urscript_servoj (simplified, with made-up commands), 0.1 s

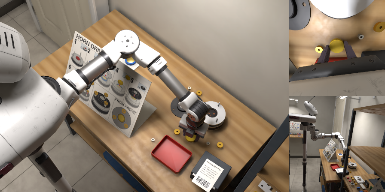R joints -3 100 115 95 82 66 -105, 641 -341 828, 1 1 -100, 27 -96 -1, 45. Torso joints 675. Base. Camera 62 -655 2195, 36 37 -85, 70 -72 -1
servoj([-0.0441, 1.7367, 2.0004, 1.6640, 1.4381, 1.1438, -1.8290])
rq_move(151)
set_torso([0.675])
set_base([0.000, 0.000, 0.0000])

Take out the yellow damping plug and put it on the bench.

servoj([-0.0377, 1.7219, 2.0176, 1.6582, 1.4576, 1.1259, -1.8586])
rq_move(163)
set_base([0.000, 0.000, -0.0001])
